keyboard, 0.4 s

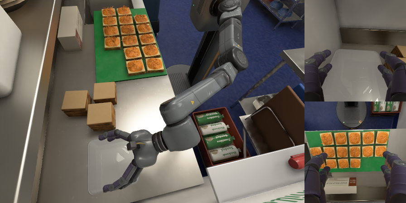R -48 358 891, 0 100 0, 21 0 -98, 151, tips 22 -87 176, 22 87 176, -22 87 176, -22 -87 176. L -112 533 70, -85 49 -22, -25 0 97, 138, tips 22 79 176, 22 -78 176, -22 -80 176, -22 79 176. Camera 731, 5 87 49, 100 -6 0

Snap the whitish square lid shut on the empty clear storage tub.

R> s1 L> d4 r31 w4
